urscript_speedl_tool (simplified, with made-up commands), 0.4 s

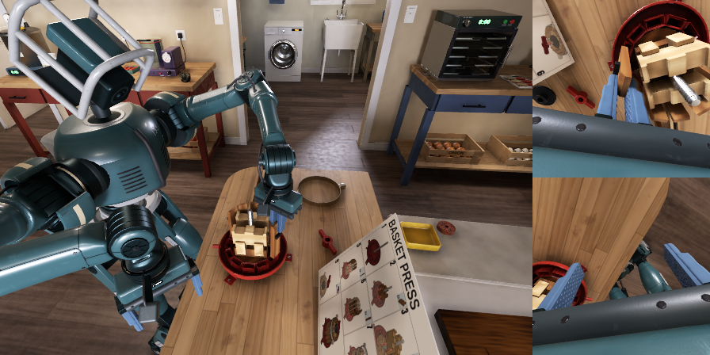R -196 500 261, 1 100 0, -83 1 -55, 106. L 18 530 487, 0 100 1, -81 -1 59, 11. Base. Camera 1504, -1 61 80, 100 2 0

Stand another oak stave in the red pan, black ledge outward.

right: speedl(in_tool([0.000, 0.000, 0.000, 0.00, 0.00, 0.00]), a=5)
right: rq_move(10)
left: speedl(in_tool([-0.002, 0.003, 0.009, 0.00, 0.00, 0.00]), a=5)
left: rq_move(255)
set_base([0.000, 0.000, 0.000])
